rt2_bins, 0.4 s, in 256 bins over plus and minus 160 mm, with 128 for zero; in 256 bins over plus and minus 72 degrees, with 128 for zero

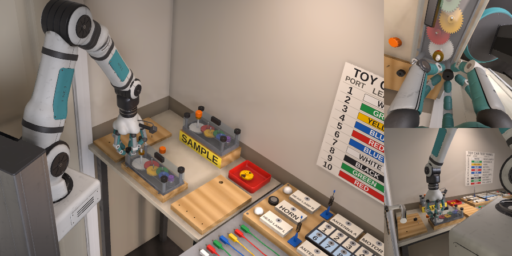R 466 0 895, 0 0 -100, -60 80 0, 31, tips 0 -24 146, 22 -7 146, 14 19 147, -14 19 146, -22 -8 146. Base. Camera -640 -737 1928, 75 34 -58, 45 -89 7

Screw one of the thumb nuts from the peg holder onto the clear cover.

0 128 128 127 128 128 194 204 128 128 128 128 128 128 128 128 128 128 128 128 128 128 128 128 128 128
